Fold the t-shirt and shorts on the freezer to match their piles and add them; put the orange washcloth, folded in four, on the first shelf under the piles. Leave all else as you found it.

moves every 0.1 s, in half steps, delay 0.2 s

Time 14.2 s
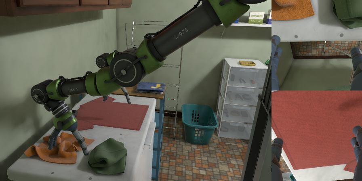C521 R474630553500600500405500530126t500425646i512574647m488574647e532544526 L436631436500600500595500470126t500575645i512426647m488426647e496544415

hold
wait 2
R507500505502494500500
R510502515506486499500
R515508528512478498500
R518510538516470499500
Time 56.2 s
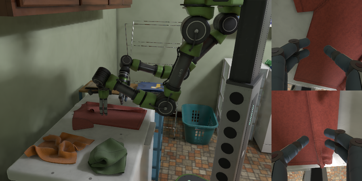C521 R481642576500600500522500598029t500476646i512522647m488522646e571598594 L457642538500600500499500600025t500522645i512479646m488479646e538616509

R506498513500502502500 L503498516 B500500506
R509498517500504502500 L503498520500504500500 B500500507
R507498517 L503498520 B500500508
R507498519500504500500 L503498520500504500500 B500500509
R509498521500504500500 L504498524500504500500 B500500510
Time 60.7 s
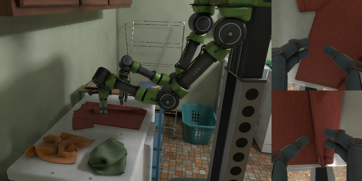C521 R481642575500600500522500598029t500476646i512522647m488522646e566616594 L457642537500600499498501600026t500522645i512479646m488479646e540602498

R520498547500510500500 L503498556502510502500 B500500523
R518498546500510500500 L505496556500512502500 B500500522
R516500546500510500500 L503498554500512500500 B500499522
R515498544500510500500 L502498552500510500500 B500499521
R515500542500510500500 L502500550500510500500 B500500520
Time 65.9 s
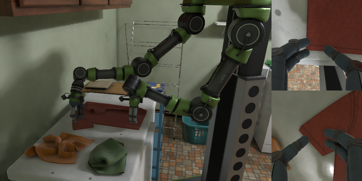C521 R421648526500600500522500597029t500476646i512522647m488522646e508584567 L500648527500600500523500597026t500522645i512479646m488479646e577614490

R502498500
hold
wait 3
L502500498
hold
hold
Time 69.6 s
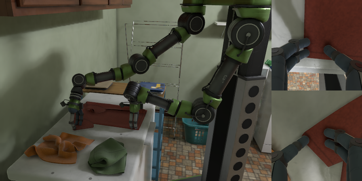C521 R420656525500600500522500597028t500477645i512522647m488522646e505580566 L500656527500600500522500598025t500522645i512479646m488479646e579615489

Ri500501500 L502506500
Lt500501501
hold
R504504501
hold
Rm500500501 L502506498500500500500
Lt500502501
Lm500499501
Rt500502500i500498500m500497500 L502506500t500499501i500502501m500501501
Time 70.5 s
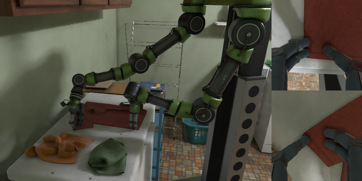C521 R420656525500600500522500597028t500477645i512522646m488522647e505579566 L500656527499600501522500598025t500521645i512479646m488479646e579615489

R505504503t500505500i500496500m500495500 L502506502t500496500i500504500m500504500
R505504505i500496500m500495500 L503506506t500495500i500505500m500505500
R505504507t500504500i500496500m500495500 L505506505t500495500i500506500m500505500
R506504509t500504500i500496500m500495500 L505504507t500495500i500505500m500505500
R506504509t500504500i500496500m500495500 L505504507t500496500i500505500m500505500
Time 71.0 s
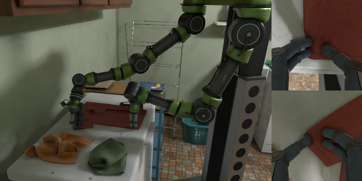C521 R420656525500600500522500597019t500481645i512518646m488517647e505580566 L500656528499600501522500598017t500517645i512483647m488484646e579615489

R506504509t500504500i500496500m500495500 L505504507t500495500i500505500m500505500
R506504511t500504500i500496500m500495500 L505504507t500496500i500505500m500505500
R508504511t500504500i500496500m500495500 L505504507t500496500i500505500m500505500
R508504511t500504500i500496500m500496500 L505506507t500496500i500505500m500505500
R506504509t500504501i500497501m500496501 L505506507t500496500i500505500m500505500
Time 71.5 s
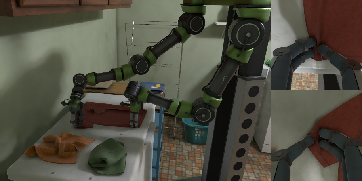C521 R421656527500600500522500597007t500487645i512512646m488510646e506582568 L501656530499600500522500598003t500510645i512490647m488490646e579615490

R505506507t500504501i500497501m500496501 L505504507t500496501i500505500m500505500
R505506505t500504500i500496500m500496500 Lt500496500i500506500m500505500
Rt500505500i500495500m500494500 L502506502t500501500i500501500m500506500
R505506503t500505500i500495500m500494500 Lt500496498i500505498m500504498
Rt500501500i500495500m500497500 Lt500490496i500509496m500508496
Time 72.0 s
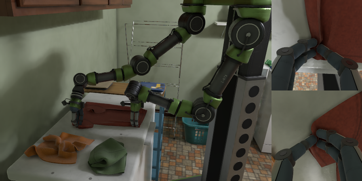C521 R421656528499600500522500597000t500492646i512507647m488505647e507583568 L501656531499600500522500598000t500509646i512492648m488493648e579615490

Ri500494500m500499499 L502506500t500485494i500512495m500510495
Rt500507497i500495498m500494497 Lt500484493i500513494m500512495
Rt500512495i500493496m500490496
Rt500517492i500490494m500487494
hold
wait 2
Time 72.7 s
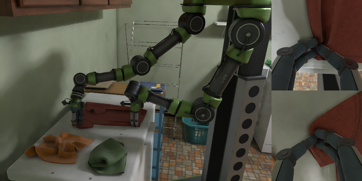C521 R421656528500600500522500597000t500492646i512505647m488504647e507583568 L501656531499600500522500598000t500508646i512494647m488495647e579615490

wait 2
R505498505 L504502501
R506488511498502498500 L504500501498502500500
R509474517 L505496503496502501500
R508460523494500501500 L505490505494502501500
R510452525494500501500 L505488507492500501500
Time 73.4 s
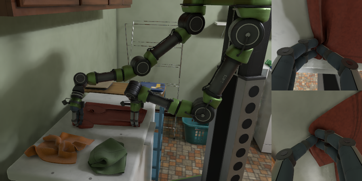C521 R421655530500600499523501597000t500493646i512505647m488504647e508585569 L501656531499600499523501597000t500508646i512494647m488495647e579615490

R511452529494500501500 L506486509492500501500
R511454533494500501500 L503486508494500501500
R512458535494500501500 L504486510494500501500
R512462537494500501500 L504488510494500501500
R510462537494500501500 L504488510494500501500
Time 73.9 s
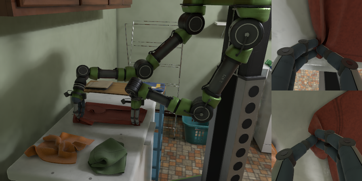C521 R423645536499600494523506597000t500493646i512505647m488504647e513591574 L501654533499600494523506597000t500508646i512494647m488495647e579614492

R512464539494500501500 L504488510494500501500
R513466542494500501500 L504490510494500503500
R513470544 L506490511494500503500
R514476546496500501500 L506492511494500501500
R514478546494500503500 L506492511494500501500
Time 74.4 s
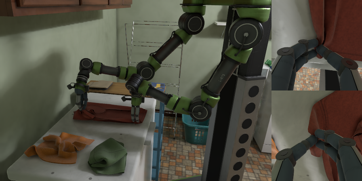C521 R425638545498599490523510597000t500493646i512505647m488504647e516595579 L502651535497599490523511597000t500508646i512494647m488495647e578614494

R514482548494500501500 L506492511494500501500
R514484550494500501500 L506494511494500503500
R514488550494500501500 L506494511494500503500
R516492550494500501500 L504494512494500501500
R517496552494500501500 L504494513494500501500
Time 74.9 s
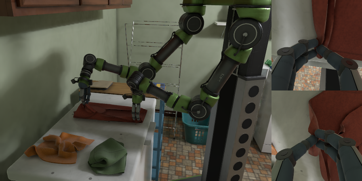C521 R428634555497599485523515596000t500493646i512505647m488504647e518598585 L502650538496599485523515596000t500508646i512494647m488494647e578614495

R514500550494500501500 L504496513494500501500
R514504550494500501500 L506498511494500503500
R514510548494500501500 L506500511494500503500
R516514548494500503500 L506502511494500501500
R516518548494500503500 L506502511494500501500
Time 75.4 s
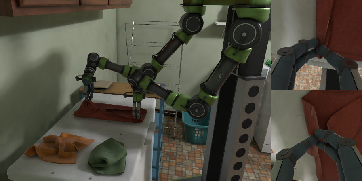C521 R431635568496598480523520595000t500493646i512505647m488504647e521600591 L503649541495598480522521595000t500508646i512494647m488494647e577613497

R514520546494500503500 L506502511494500501500
R513526544494500501500 L506504511494500503500
R513530540494500501500 L506504509494500503500
R512534539494500501500 L506506509494500501500
R510536535494500501500 L505506507494500501500
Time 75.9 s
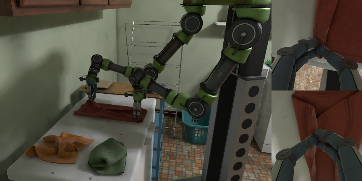C521 R433641578495597476522525594000t500493646i512505647m488504647e525602596 L504650543494597476522525594000t500507646i512494647m488494647e577613499

R509540531494500501500 L503508508492500501500
R508542527494500503500 L503508506492500503500
R507536521494500503500 L503506506
R507528515 L505506503496500503500
R505516507498500500500 L504504501498500500500
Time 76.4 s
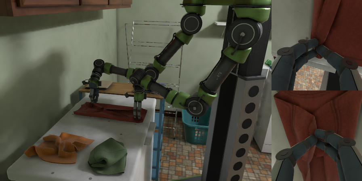C521 R434649584494596471522529593000t500493646i512505647m488504647e527603599 L504652545493595471522530593000t500507646i512494647m488494647e577612501

R504506501
hold
L502498498
hold
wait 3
R502498498
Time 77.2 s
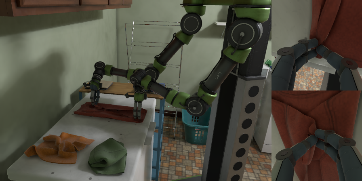C521 R434651585494595471522530593000t500493646i512505647m488504647e527603599 L504653545493595470522531593000t500507646i512494647m488494647e577612501

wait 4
R502496498t500515493 L502496500m500511495
R502494498t500508496i500496497m500495497 Lt500493496i500505497m500504497
R502492498t500494499i500508499m500509499 L502494500t500506499i500493499m500493499
R504492499t500485500i500517500m500518500 L502494498t500515500i500485500m500485500
R504492499t500482500i500518500m500519500 L502492498t500517500i500484500m500483500
R504492499 L502492498t500512500m500488500
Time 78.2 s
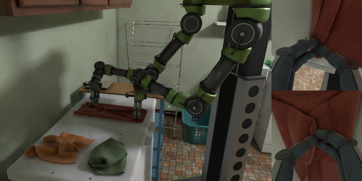C521 R434650585494595471522530593013t500484645i512514646m488514647e527603599 L504652545493595470522531593012t500516645i512486646m488486646e576612501

R502492498t500494500i500506500m500506500 L504492499t500505500
R502492498t500499500 L504494499t500501500i500498500
hold
R502494500 L502496498
hold
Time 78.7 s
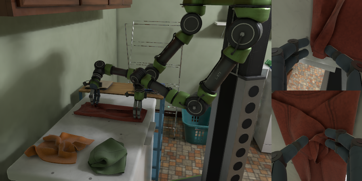C521 R434649585494595471522530593031t500476645i512523646m488523647e527603599 L504651545493595470522531593029t500524645i512478646m488478646e576612501

hold
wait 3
R505498505 L505498507502500500500
R507496515502500500500 L507498515504500499500
R511496529506500499500 L511496529506500499500
R512494537508500499500 L512496537508500499500
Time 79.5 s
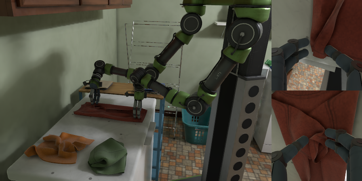C521 R435649586494596471522530593031t500476645i512523646m488523647e527603600 L504651547493596471522530593029t500524645i512478646m488478646e576612502

R515492540510500498500 L513494540510500498500
R517488540510500498500 L512492537510500498500
R522480533512500498500 L510486525510500498500
R528474526514500498500 L506480511512500498500
R531468519516500497500 L503476504512500498500
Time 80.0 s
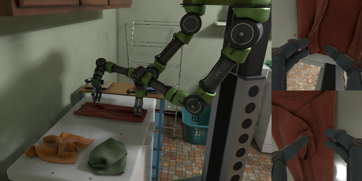C521 R438647595495597478522522595031t500476645i512523646m488523647e528603602 L507649555495597477522523595029t500524645i512478646m488478646e576611504

R533466517517500495500 L502474500512500498500
R531466515517500495500 L502474500510500498500
R531468517517500495500 L502476500510500496500
R531466517517500495500 L502476502510500496500
R531466517517498495500 L502476502512500496500
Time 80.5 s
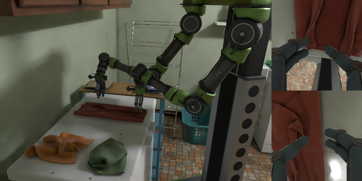C521 R444641599497599489523511597031t500476645i512523646m488523647e531606601 L507644555496599485523516596029t500524645i512478646m488478646e575611503

R529472514513500496500 L502480500510500498500
R522478511510500498500 L504484499508500499500
R515488504506500499500 L504490499
hold
R504496499
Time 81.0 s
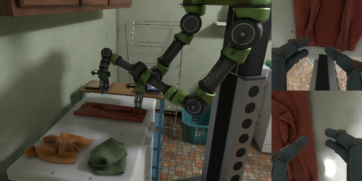C521 R449635602499600499523501597031t500476645i512523646m488523647e533607600 L507640556498600491523509597029t500524645i512478646m488478646e575611502

hold
hold
R513500494500502500500t500502500i500499500m500498500 L501500496502494500500
R528502487500504500500t500506499i500496499m500495499 L501500492504486499500
R549506478500508500500t500502500i500498500m500498500 L500502486508474499500
R563508474500512500500t500499500m500501500 L501502482510468498500
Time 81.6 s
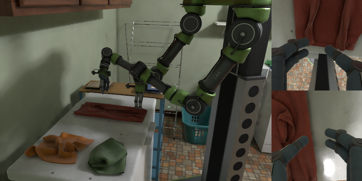C521 R451636602500600499524501597027t500478645i512522646m488522647e535608599 L506641555499600492520508598029t500524645i512478646m488478646e575611501

R570510470500514500500i500501501 L500502478510464496500
R574510470500514500500m500501500 L501502480510462496500
R574510470500514500500 L499504480510462496500
R572510470502514500500 L499504480512460498500
R572510470502514498500 L499504480512462498500
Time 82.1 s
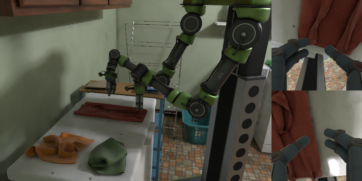C521 R463638596499600499532501595028t500477645i512522647m488522647e549615595 L506641552502600499496501600029t500524645i512478646m488478646e579614497

R572510470500514498500 L498504478510462498500
R574510470500514500500 L498504478510462498500
R572510470500514500500 L499502480510462498500
R561508474500512500500 L499502484510468498500
R547506480500508500500 L500502486508476499500
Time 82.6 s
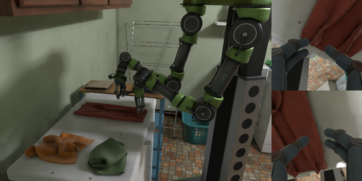C521 R479640590500600500542500591028t500477645i512522647m488522647e566619591 L505642548503600508468494594029t500524645i512478646m488478646e585616493

R528502487500504500500 L501502492504486499500
hold
L502498500500498500500
hold
hold
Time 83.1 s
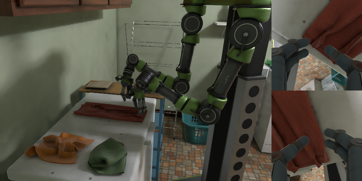C521 R487641587500600500546500589028t500477645i512522647m488522647e573620589 L505643546503599512454490589029t500524645i512478646m488478646e587617491

hold
R502498498 L503498495 B500500499
R501500494 L503500493500498500500 B500500497
R500500490500498500500 L502500489 B501500495
R500500486 L504500487500496500500 B501500494
R497498482500496500500 L504498485500496500500 B501500492
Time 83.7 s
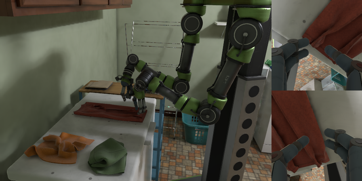C521 R487641587500600500547500588028t500477645i512522647m488522647e573620590 L505643546503599512454491588029t500524645i512478646m488478646e587617491

R496498478500496500500 L505498481500496500500 B501499490
R498498474500494500500 L507498479500494500500 B502499487
R497498472500494500500 L506500475500494500500 B502499486
R495498468500492500500 L506500473500492500500 B502500484
R494498462500492500500 L505500469500492500500 B502500483
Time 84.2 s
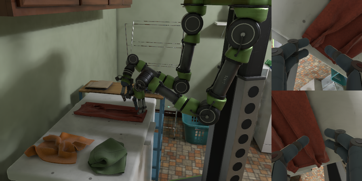C521 R487641588500600500547500588028t500477645i512522647m488522647e573619591 L505643546503599512455491589029t500524645i512478646m488478646e586618490

R494498461500490500500 L507498466500492500500 B503500481
R495498456500490500500 L508498464500492500500 B503499480
R493498457500490502500 L508498462500490500500 B503499479
R493498455498490500500 L508500460498488500500 B503499478
R492498453498490500500 L508498460498488500500 B503499477
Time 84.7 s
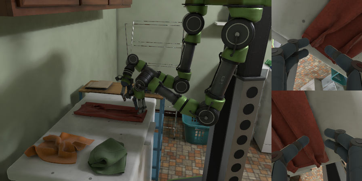C521 R487641588501600501547499588028t500477645i512522647m488522647e573619593 L505643546503599512455490589029t500524645i512478646m488478646e585618489

R494498450500488500500 L509500458500490500500 B503499476
R492498449500488500500 L507498456500490500500 B503499476
R491498447500488500500 L509500456500488500500 B504500475
R491498447500488500500 L509498456500488500500 B504499475
R491500447500488500500 L509500454500488500500 B503499474
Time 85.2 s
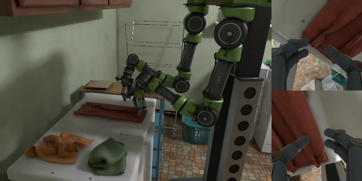C521 R487641588501600500547499588028t500477645i512522647m488522647e574619595 L505643547503599512455491589029t500524645i512478646m488478646e584619488

R491500447500488502500 L509498454500488500500 B503499475
R494498448498488502500 L509498456500488500500 B503500475
R493498446498488502500 L509498456500488502500 B504499475
R491498447498488500500 L509500456500488500500 B504499475
R490498451500490500500 L507500456498488500500 B503499476
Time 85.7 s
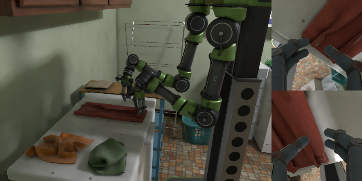C521 R487641588500600500547500588028t500477645i512522647m488522647e575619598 L505643547503599512455490589029t500524645i512478646m488478646e583620487

R490498453500490500500 L507500458498490500500 B503499477
R495498454500490500500 L508498460498490500500 B503499478
R495498454500490500500 L510498462500490500500 B503499479
R493500457500490500500 L506500465500490500500 B502500480
R494500461500490500500 L507500466500490500500 B503500481
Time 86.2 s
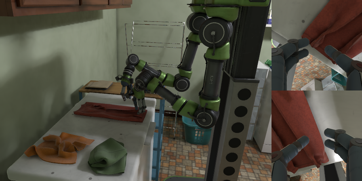C521 R487641588500600500547499588028t500477645i512522647m488522647e575618599 L505643547503599512455491589029t500524645i512478646m488478646e583620487

R494498464498492500500 L507500468500492500500 B503500483
R495498466498492500500 L505498471500492500500 B502499484
R495498470500494500500 L504500475500494500500 B501499486
R498498474500494500500 L507498479500494500500 B502499488
R498498478 L505498481 B502500490
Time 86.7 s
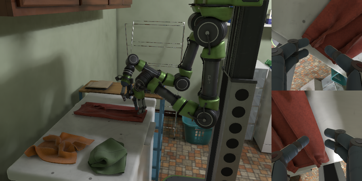C521 R487641588500600500547500588028t500477645i512522647m488522647e575618600 L505643546503599512455491589029t500524645i512478646m488478646e583619487

R497500482500496500500 L504498485500496500500 B501500491
R497500484 L502500488 B501500493
R500498488 L504500489 B501500495
R501498494500498500500 L503500493498498500500
hold
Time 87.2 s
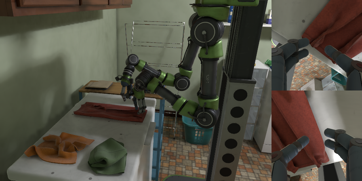C521 R487641587501600500547499588028t500477645i512522647m488522647e575617601 L505643546503599512455491589029t500524645i512478646m488478646e583619487

hold
hold
R513502494498506500500 L502500500
R528504485496514501500 L502504500
R549508476494524501500 L502506500
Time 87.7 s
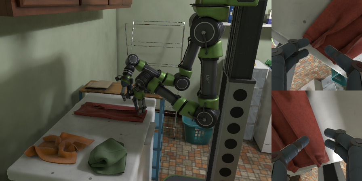C521 R487641587501600500547500588028t500477645i512522647m488522647e575618601 L505643546503599511454491589029t500524645i512478646m488478646e583619486

R564510469492530501500 L504508499
R571512464490534502500 L504508499
R573514464490536502500 L502510500
R573514462490536500500 L500510502
R571514464490534500500 L500510502
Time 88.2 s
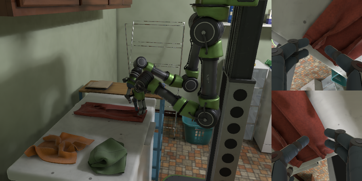C521 R501644580499600494567505574028t500477645i512522647m488522647e592620600 L505645546503599511454491589029t500524645i512478646m488478646e584619486

R562512470490530500500 L502508500
R549510476492522501500 L502506500
R530504487496514501500
R513502494
hold
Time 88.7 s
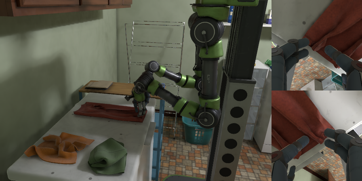C521 R512646574497599488579509560028t500477645i512522647m488522647e608619602 L505646546503599511454491589029t500524645i512478646m488478646e584619486

hold
hold
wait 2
R504500501
L504500499
hold
